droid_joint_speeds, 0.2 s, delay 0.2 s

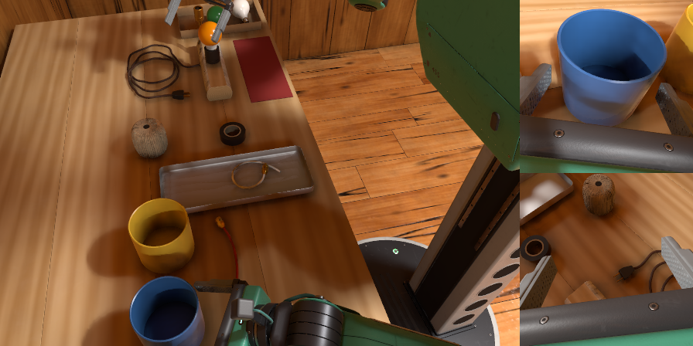R joints -18 46 37 108 92 -78 119, 463 -514 194, 57 53 -63, 76 -64 14, 110. L joints 3 20 -24 108 -157 35 -4, 598 109 65, 79 -47 -39, -52 -86 -1, 110. Torso joints 757. Camera 561 398 737, -17 -62 -76, -96 28 -1

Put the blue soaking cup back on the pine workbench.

[0.00, 0.00, 0.00, 0.00, 0.00, 0.00, 0.00, 0.00, 0.16, 0.11, 0.06, 0.46, 0.04, 1.11, 0.25, 0.00, 0.000]
